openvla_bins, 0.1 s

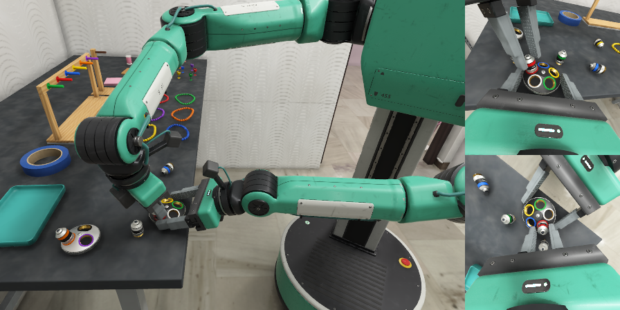R -158 109 584, 12 63 77, 75 45 -48, 27. L -137 120 627, -92 22 33, 16 -55 82, 79. Camera 471, 4 -83 -56

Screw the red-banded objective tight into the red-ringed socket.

128 128 128 128 128 128 62 128 128 128 128 128 128 162
